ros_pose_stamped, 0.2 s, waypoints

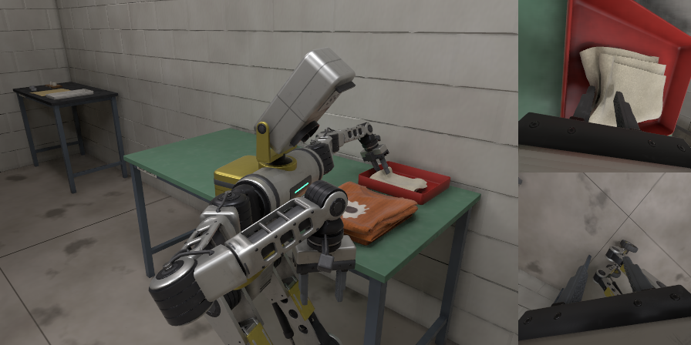R 297 -260 987, 0 0 -100, -76 -64 0, 59. L 92 817 847, 45 13 -88, 87 -29 40, 32. Base. Camera 563 -862 1506, -52 77 -36, 83 55 -2
right_pose: {position: {x: 0.2973, y: -0.2605, z: 0.9874}, orientation: {x: 0.907, y: -0.422, z: -0.001, w: 0.001}}
right_gripper: {position: 0.0595}
left_pose: {position: {x: 0.0924, y: 0.8167, z: 0.8472}, orientation: {x: 0.771, y: 0.590, z: 0.224, w: 0.085}}
left_gripper: {position: 0.0325}
base: {forward: 0.0000, left: 0.0000, turn_left: 0.000}

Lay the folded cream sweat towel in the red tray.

right_pose: {position: {x: 0.2972, y: -0.2604, z: 0.9874}, orientation: {x: 0.908, y: -0.420, z: -0.001, w: 0.001}}
left_pose: {position: {x: 0.0785, y: 0.8195, z: 0.8872}, orientation: {x: 0.771, y: 0.587, z: 0.226, w: 0.093}}
left_gripper: {position: 0.0404}
base: {forward: -0.0002, left: 0.0000, turn_left: 0.000}
